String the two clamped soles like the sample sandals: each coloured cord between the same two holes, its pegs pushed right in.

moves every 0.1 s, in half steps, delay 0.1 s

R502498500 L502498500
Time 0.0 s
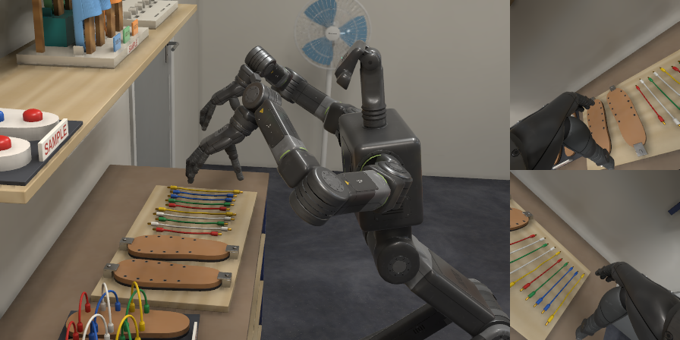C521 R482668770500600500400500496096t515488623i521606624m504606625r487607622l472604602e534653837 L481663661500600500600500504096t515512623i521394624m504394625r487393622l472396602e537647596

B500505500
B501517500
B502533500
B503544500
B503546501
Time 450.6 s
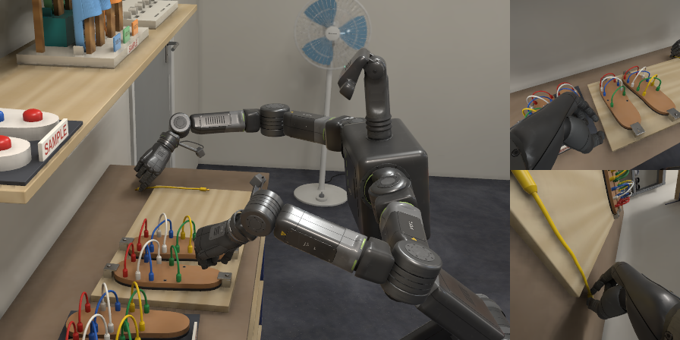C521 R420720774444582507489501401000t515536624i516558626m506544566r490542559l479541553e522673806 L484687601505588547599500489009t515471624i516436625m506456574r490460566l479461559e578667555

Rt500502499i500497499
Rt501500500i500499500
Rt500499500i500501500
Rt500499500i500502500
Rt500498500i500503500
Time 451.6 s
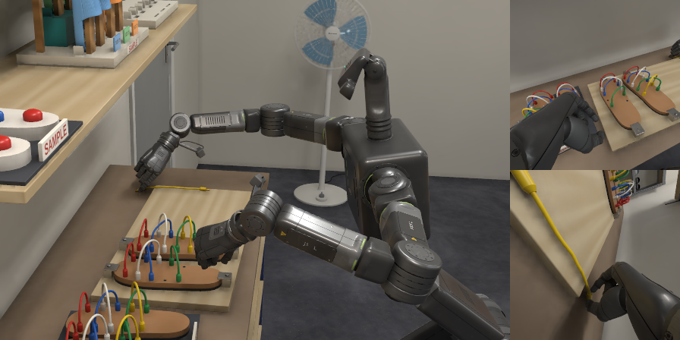C521 R420720774444582507489501401007t516531624i516563626m506544568r490541560l478540554e523673807 L484687601505588547599500489009t515471624i516436625m506456574r490460566l479461559e578667555

R502500500499500504500m500500503r500500502l500500502
R504504501500500512500m500500502r500500502
R506508501502500518500t499500500m500500502l500500502
R506508501501500520500r500500502
R506506501502500516500r500499501l500500502
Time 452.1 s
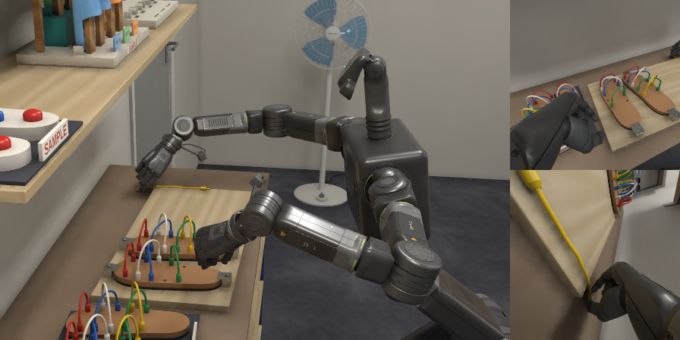C521 R420721774438578507489501401007t515531624i515563625m507543573r490541564l478540557e525675809 L484687601505588547599500489009t515471624i516436625m506456574r490460566l479461559e578667555

Rr500499501l501500501
R502498500500500502500r500499501l501500501 L502498500
hold
Rl500499501
hold
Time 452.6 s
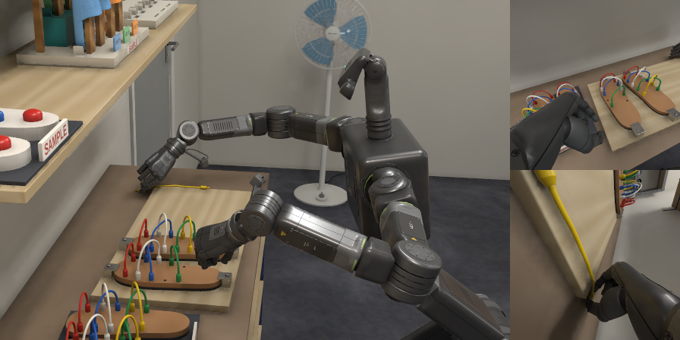C521 R420721774432573508489501401007t515531624i515563625m507544574r490540566l479540559e528676811 L484687601505588547599500489009t515471624i516436625m506456574r490460566l479461559e578667555

R502498500
R502500498
hold
hold
hold
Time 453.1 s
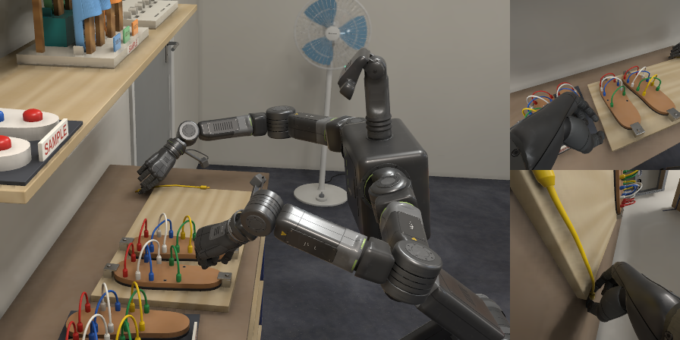C521 R420722774433573508489501401007t515531624i515563625m507544574r490540566l478539559e528676811 L484687601505588547599500489009t515471624i516436625m506456574r490460566l479461559e578667555

Rt500504500i500496500
hold
Rt500504500i500496500
Rt500504500i500495500
Rt500501500i500499500
Rt501508497i501491497m500500498r500500499l501500499
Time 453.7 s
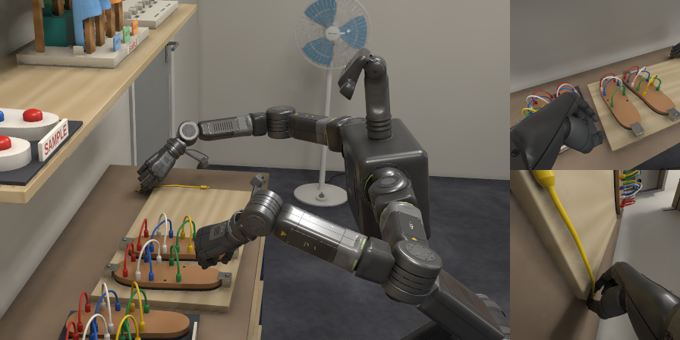C521 R420722774433573508489501401002t515535625i516559626m507544574r490540566l478539559e528676811 L484687601505588547599500489009t515471624i516436625m506456574r490460566l479461559e578667555

Rt502516494i503484493m500500497r500500497l501500497
Rt502514495i503486495
Rt501508497i501492497m500500497r500500497
Rm500500497r500500497l501501497
Rm500500497
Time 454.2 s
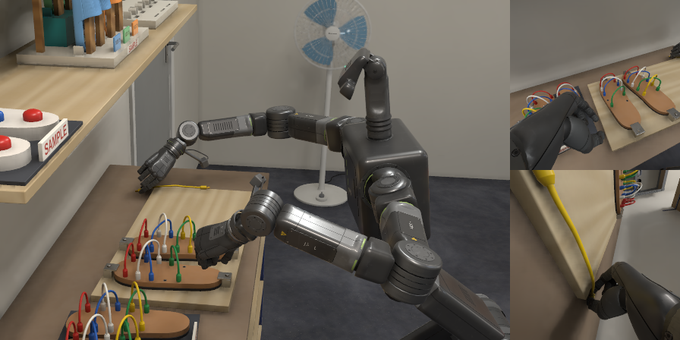C521 R420722774433573508489501401000t515536624i516558625m507544571r490540563l479539557e528676811 L484687601505588547599500489009t515471624i516436625m506456574r490460566l479461559e578667555

Rt501508498m500500497r500500497
Rm500500497r500500497l500500498
hold
R504488501498504498500m500500497r500501497l500500498
R508472501493508493500
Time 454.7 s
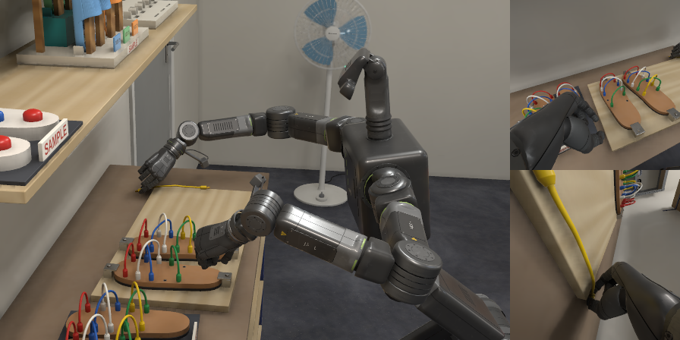C521 R420722774433574508489501401001t515535624i516558625m507544567r490540559l479540553e528676811 L484687601505588547599500489009t515471624i516436625m506456574r490460566l479461559e578667555

R512454500489514490500
R514444498485518488500m500501498r500501499l500501499
R519436496484520486500e511462512
R521430493482522481500e509456509
R525424481482522481500m500500499r499501499l500501500
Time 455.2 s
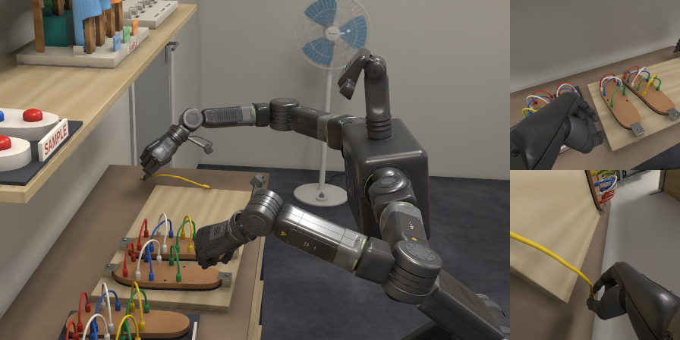C521 R424709773442581508474491404001t515535624i516558625m507545563r490541557l479541551e530670813 L484687601505588547599500489009t515471624i516436625m506456574r490460566l479461559e578667555

R526422471480524481500
R530422460480524481500
R531422448480524481500
R534426440482524481500
R535424434482524481500e493456489
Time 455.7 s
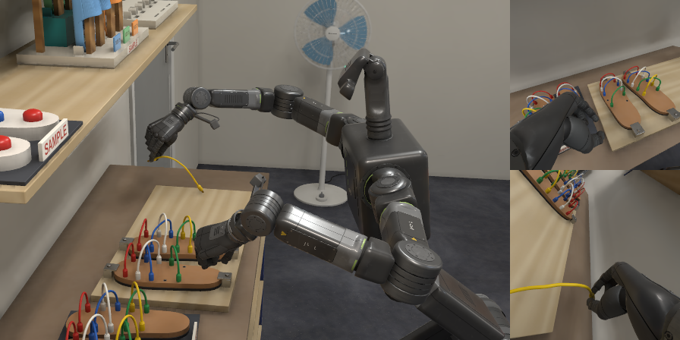C521 R432690763458591504452481414001t515535624i516558625m507545563r490542556l478542551e532660814 L484687601505588547599500489009t515471624i516436625m506456574r490460566l479461559e578667555

R535424434480524481500e494452487
R535422434480524481500
R535426432480524481500
R535428434480522481500
R533432432480522481500
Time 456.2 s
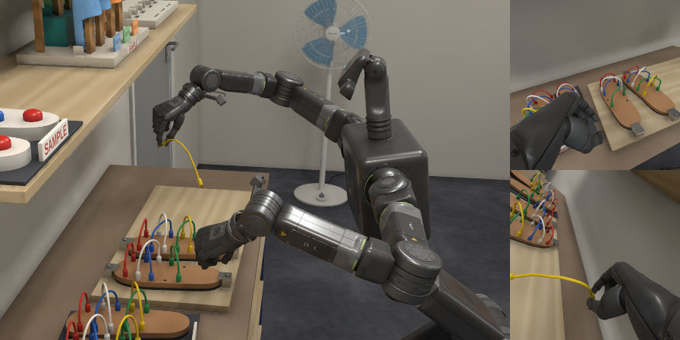C521 R441671745473596495432478430001t515535624i516558625m507545563r490542556l478542551e530649811 L484687601505588547599500489009t515471624i516436625m506456574r490460566l479461559e578667555

R532440428482522481500e484452468
R529452421484522484500
R526462415484520486500
R520480410486518486500
R517488403486516486500
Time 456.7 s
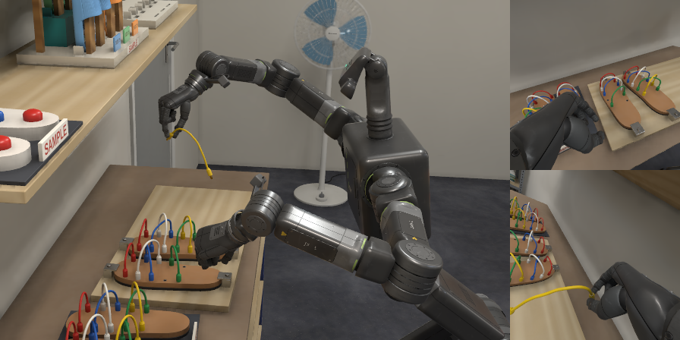C521 R448659723485598484417479448001t515535624i516558625m507545563r490542556l478542551e525638803 L484687601505588547599500489009t515471624i516436625m506456574r490460566l479461559e578666555

R515494401485516488500e472468442
R516496399485516488500e474466438
R518498399487516488500
R518496399487516488500
R516500399485518488500
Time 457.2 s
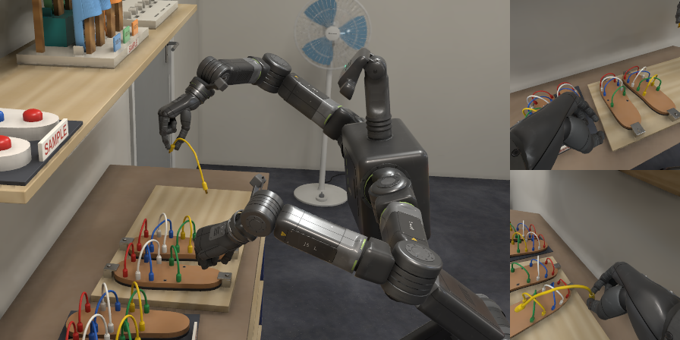C521 R451658696493597475409484463001t515535624i516558625m507545563r490542556l478542551e517630787 L484687601505588547599500489009t515471624i516436625m506456574r490460566l479461559e578667555

R515500401485518488500e476482422
R516498399485516488500e483478419
R515496401487516488500
R517498401487516488500
R518500399487516488500
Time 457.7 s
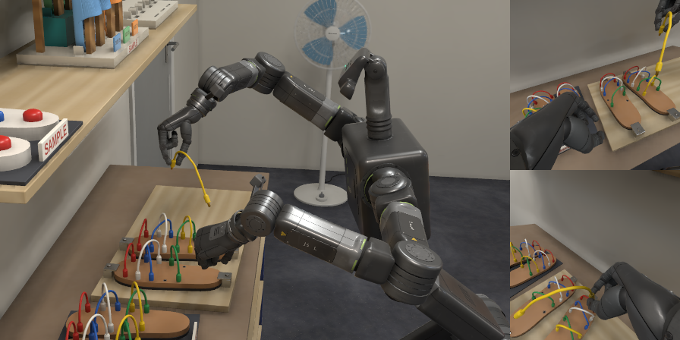C521 R455658669500593464403491479001t515535624i516558625m507545563r490542556l478542551e512625767 L484687601505588547599500489009t515471624i516436625m506456574r490460566l479461559e578667555

R517504405487514488500e494496412
R515514415487512490500e498498423
R515528431489510492500t502509497i501493498r500501500
R515544450493508493500
R515564466495502495500
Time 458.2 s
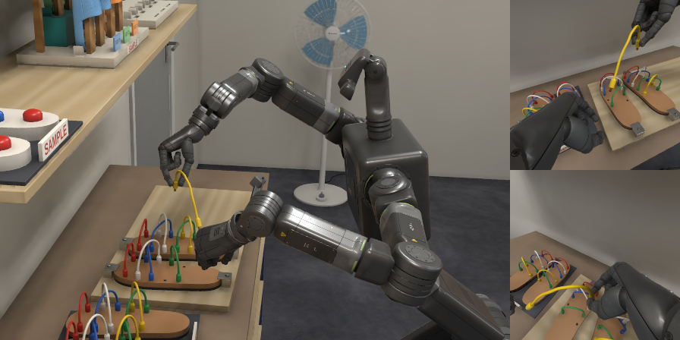C521 R458663646504589455400499490001t515536624i516558625m507545563r490542556l478542551e509625746 L484687601505588547599500489009t515471624i516436625m506456574r490460566l479461559e578667555

R515582480
R515594494498496500500e482534496
R514596500e484532496
R514596502500496500500e484536496
R512590502500496498500e485538494
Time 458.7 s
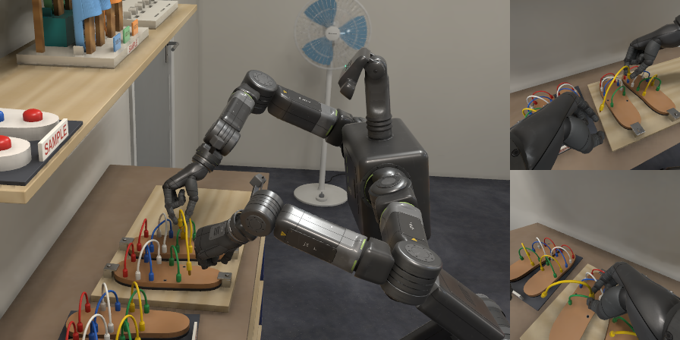C521 R462686641506588453401501489001t516536624i516558625m507545563r490543556l478542551e505633743 L484687601505588547599500489009t515471624i516436625m506456574r490460566l479461559e578667555

R510580501500496498500e487538492
R508566501e489534492
R506552503e491528491
R504536503e495520495
R502522502t500508498i501491497e497514496
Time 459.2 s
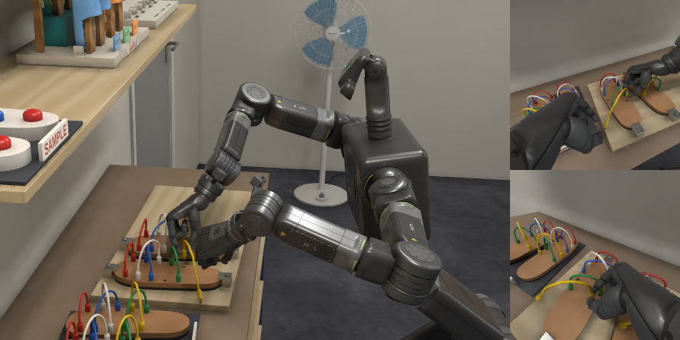C521 R463704641508588454401502487001t516536624i516558625m507545563r490543556l478542551e502642742 L484687601505588547599500489009t515471624i516436625m506456574r490460566l479461559e578667555

R502508502e499506496
hold
hold
hold
hold
hold
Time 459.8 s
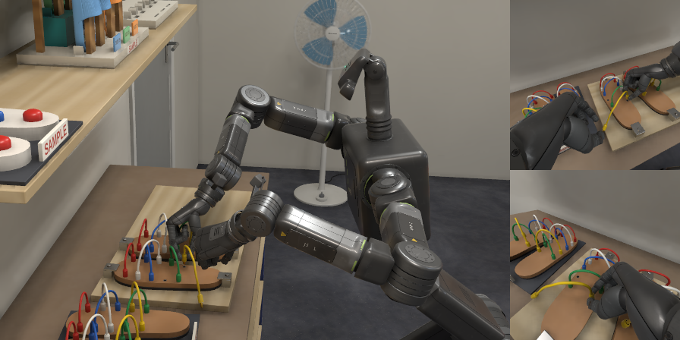C521 R463707641508588454401502487001t515536624i516558625m507545563r490543556l478542551e502643742 L484687601505588547599500489009t515471624i516436625m506456574r490460566l479461559e578667555

R499496504
hold
L503496504
hold
hold
R504500503 L502498502
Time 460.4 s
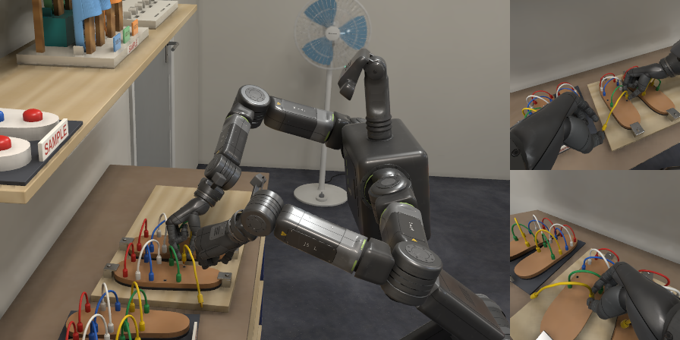C521 R463707641508588454401502487001t515536624i516558625m507545563r490543556l478542551e502643742 L484687601505588547599500489009t515471624i516436625m506456574r490460566l479461559e578667555

R506504501
R504508501
R504510503
R502512502
R502510502
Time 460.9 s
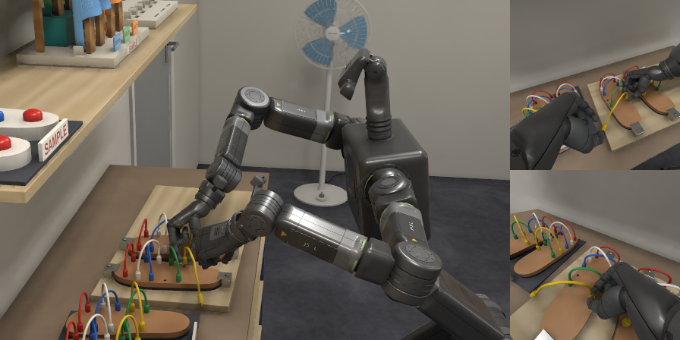C521 R464709641507588454401501487001t515536624i516558625m507545563r490543556l478542551e501644742 L484687601505588547599500489009t515471624i516436625m506456574r490460566l479461559e578667555

R502506502
Rt501511497i502488496
Rt501513496i502486495
Rt502515495i503484494
Rt502520492i504479491
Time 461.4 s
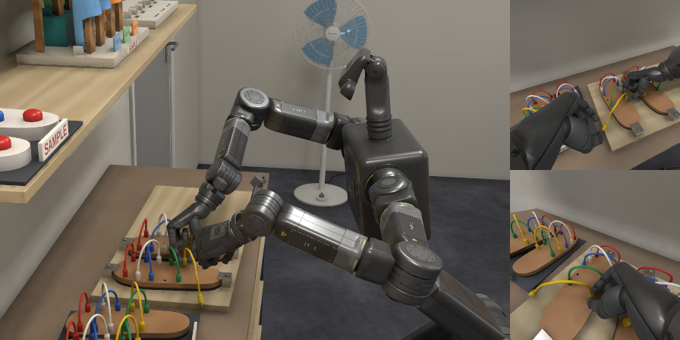C521 R464709641507588454401501487000t515536624i516558625m507545563r490543556l478542551e501645742 L484687602505588547599500489009t515471624i516436625m506456574r490460566l479461559e578667555

R501502504t504528487i506472486
R501502508t504529487i506471486
R503504508
R503506506i506471485
R503512506t503529486
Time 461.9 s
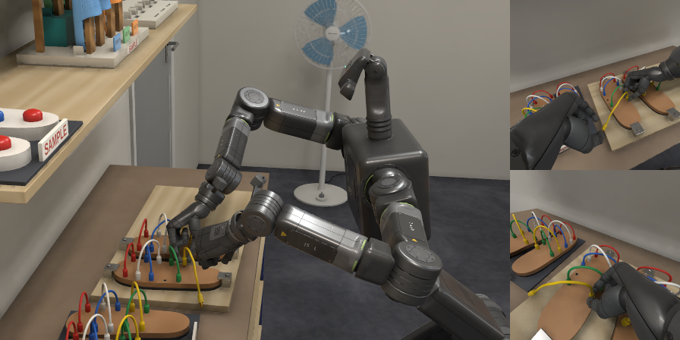C521 R463709642507588454401501487000t516537624i516557625m507545563r490543556l478542551e501645743 L484687601505588547599500489009t515471624i516436625m506456574r490460566l479461559e578667555

R505516507
R505518507
R503514504
R503514506
R505514507
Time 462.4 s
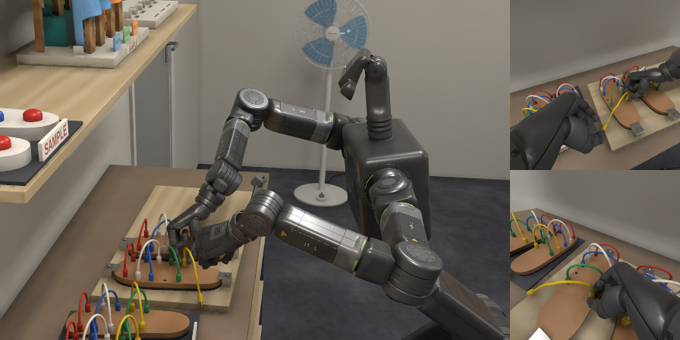C521 R463711642507588453401501487000t516537624i516558625m507545563r490543556l478542551e501646743 L484687601505588547599500489009t515471624i516436625m506456574r490460566l479461559e578667555

hold
R508512503
R506512503
R504512501
R502506500
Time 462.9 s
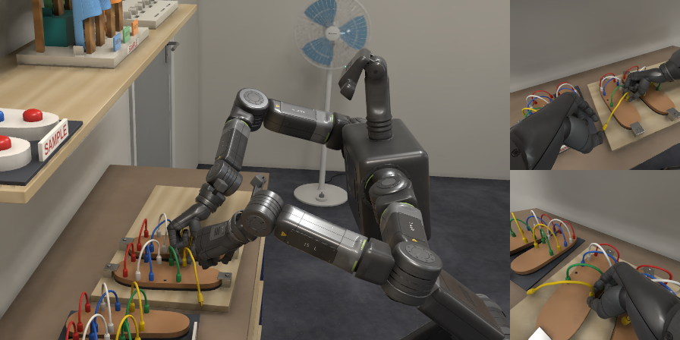C521 R464711642507588454401501487000t516538624i516558625m507545563r490543556l478542551e501646743 L484687601505588547599500489009t515471624i516436625m506456574r490460566l479461559e578667555

R502502502e501498494
R502502502e501498494
R502502502e501500496
hold
hold
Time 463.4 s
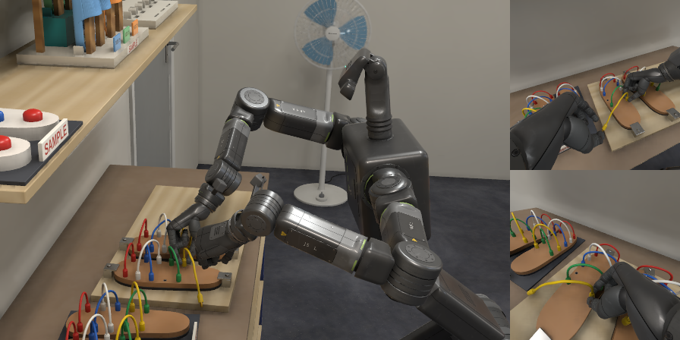C521 R463711642507588454401501487000t515538624i516558625m507545563r490543556l478542551e501645742 L484687602505588547599500489009t515471624i516436625m506456574r490460566l479461559e578667555

Rt503528487
Rt502521491i504478490m500500502r500499502l500499501
Rt500506498i501492497m500499504r500497504l501497503
Rt499495501i499503500m499499509r500498508l501498507
Rt500494501i499504500m499499506r500499507l501499507
Rt500494501i499504500l500500506
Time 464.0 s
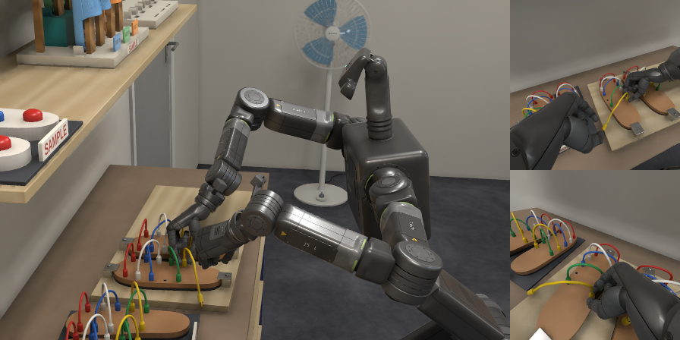C521 R463711642507588454401501487002t515535624i516560625m506543569r490540562l479539556e501645742 L484687602505588547599500489009t515471624i516436625m506456574r490460566l479461559e578667555

Ri499503500m500500502r500500502
Rt500499500i499503500m500500502r500500501l500500503
R502500502500500500500m500500502r500500501
R500494500508500501500m500500502l501500501
R500486498516498502500m500500502
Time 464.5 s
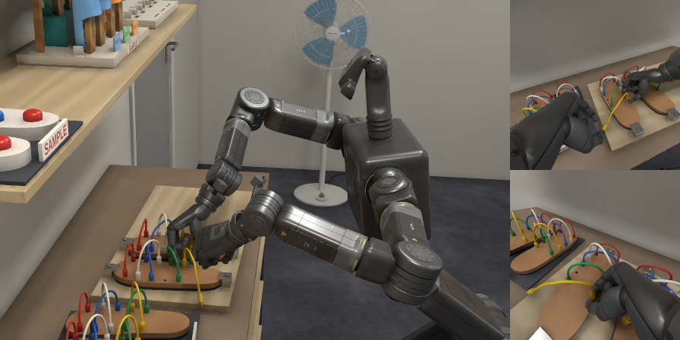C521 R464711642507589455401501487007t515531625i515562625m506543573r490540566l478539562e501645742 L484687601505588547599500489009t515471624i516436625m506456574r490460566l479461559e578667555

R501482496520500505500l501500499e508488473
R501478494520500505500l500500498e504500468
R501478494522500505500e502510468
R503480496520498503500e502510470
R502490498514500502500e502508482
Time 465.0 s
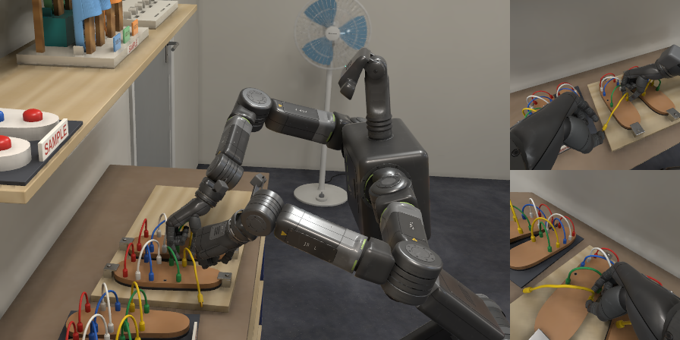C521 R463707641504596472401501487007t515531625i515563625m506543574r490540566l479539560e502643735 L484687601505588547599500489009t515471624i516436625m506456574r490460566l479461559e578667555

hold
R502498502
Ri500501501
Rt500504500i500499501
R501498504t500506500i501495500
R503498504i501493500e496514503
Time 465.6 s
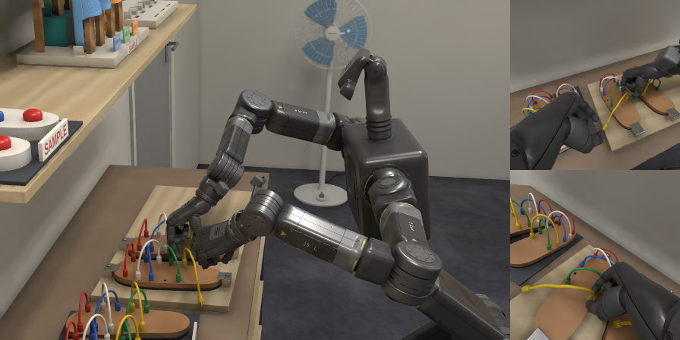C521 R463706641504597476401501487007t515532625i515563626m506543574r490540566l479539560e503644733 L484687602505588547599500489009t515471624i516436625m506456574r490460566l479461559e578667555

Rt500505500i501493500e496514501
Rt500505500i501494500
Rt500505500i501493499
Rt500506500i501493499
Rt500508499i501492498
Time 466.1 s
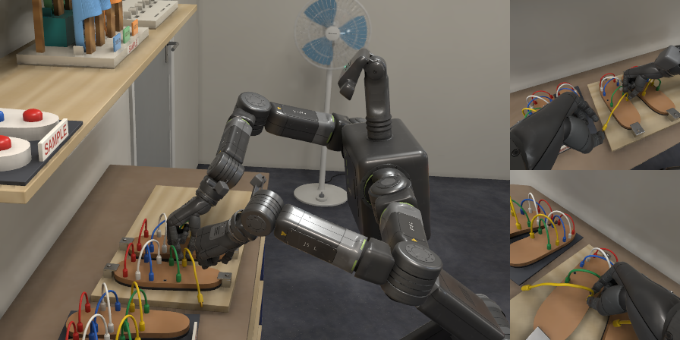C521 R463706642504597476401501487000t515538625i516556627m506543574r490540566l479539560e502646734 L484687602505588547599500489009t515471624i516436625m506456574r490460566l479461559e578667555

R502502502t500508497
R501508504t501518493i503482493m500500498r500500498l500500498
R501516506t502527488i505473488m500500497r500500497e494524503
R503522506t502531487i505471486m500500497l501500497e493528505
R503526506m500500497r500500497e494530503
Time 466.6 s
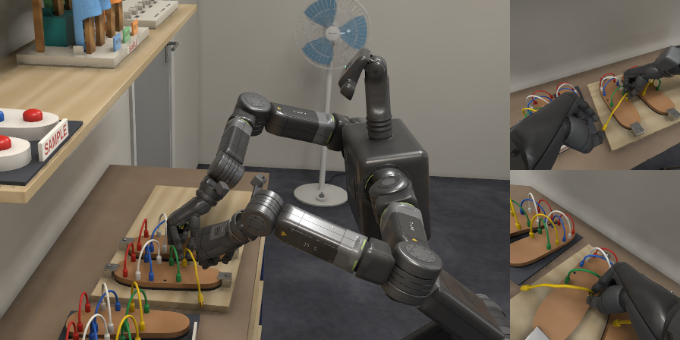C521 R463707642503597476401500487000t517539625i518553626m506544573r490540564l479539558e502647735 L484687601505588547599500489009t515471624i516436625m506456574r490460566l479461559e578667555

R502522502t502527488i505474487m500500497r500500497l501501497e494530497
R500526502t501521491i504479491m500500497e494532497
R497526504t501515494i503484494m500500497r500500497l500500498e496528499
R499526508t500510497i502490497r500501498l500501498e496526501
R501526508m500501500r500501500l500501500e496526503
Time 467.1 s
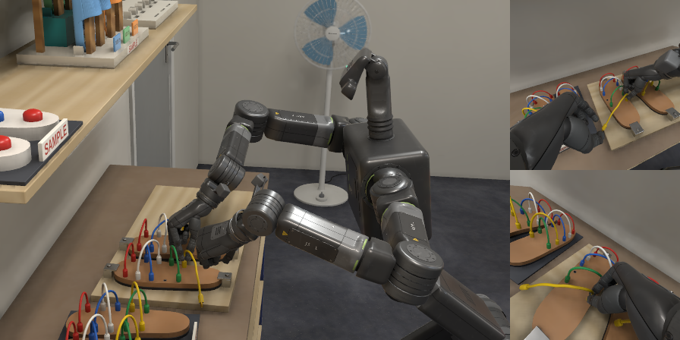C521 R463708642503597475401500487000t516540625i517552626m506544568r490540560l479540555e500653736 L485687602505588547599500489009t515471624i516436625m506456574r490460566l479461559e578667555

R505524507m500500501l500500501e496528501
R505524505m500500502r500500502e496530497
R506526503l500499501e499526496
R504526501t499512496i501489496e499526494
R502524498t499511497i500490497e499526492
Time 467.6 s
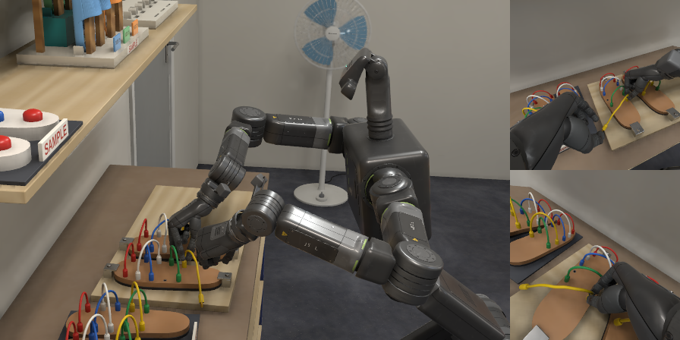C521 R464708642503597475401499487000t517540625i517552626m506544569r490541561l479540555e500657737 L484687601505588547599500489009t515471624i516436625m506456574r490460566l479461559e578667555

R500526500i501490497
R498524502
R499514504m500500501
R502504502l501500501
R502504502r500500501
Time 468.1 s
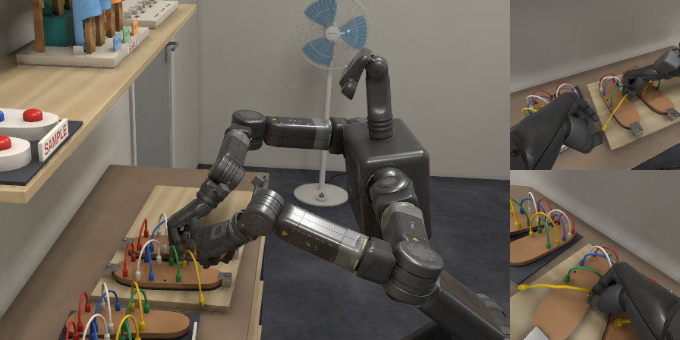C521 R464708642503597475401500487000t516540626i517552626m506544569r490541561l478540555e499659736 L485687602505588547599500489009t515471624i516436625m506456574r490460566l479461559e578667555

R502504502t500512496i501489496
Rt500513496i501488496m500500499r500501500
Rt500514495i502487495l500500499
Rt501515495i503486495r500500498
Rt501516494i503485494m500500499
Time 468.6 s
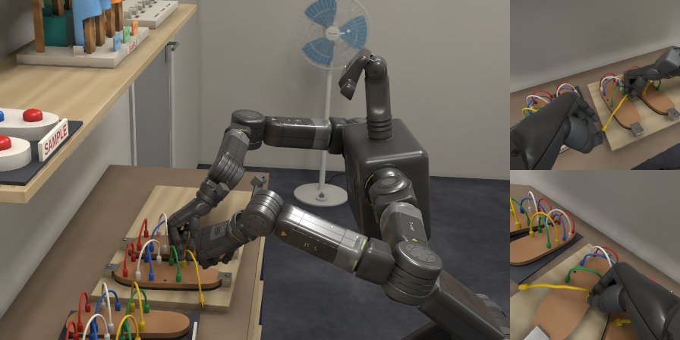C521 R464707642504597476401500487000t515540625i516553626m506544569r490541562l479540556e499658736 L484687601505588547599500489009t515471624i516436625m506456574r490460566l479461559e578667555

Rt500512495i501488496r499500500
Rt499502498i499499499m500500503r500500502l500500502
Rt498492499i498509500m500500505l500500503
Rt499491499i498513500m500500505r500500502
Rt499491499i498515499m500500503r500500502l500500502
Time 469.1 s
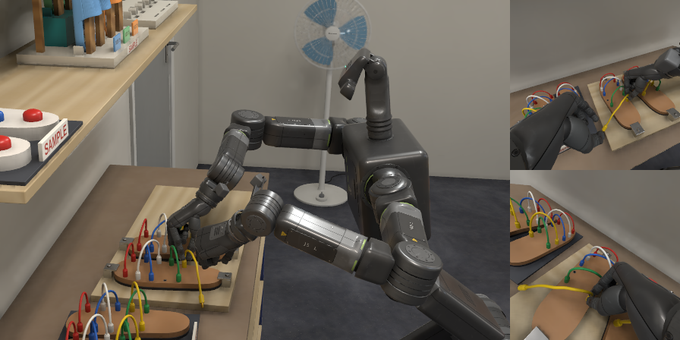C521 R463708642504597476401500487000t516537625i517552626m506544571r490541562l479540557e499658736 L484687601505588547599500489009t515471624i516436625m506456574r490460566l479461559e578667555

Rt500495500i499511498r500500502
Ri499508498r500500502l500500501
hold
Rt500501500r500499501
Ri499502501
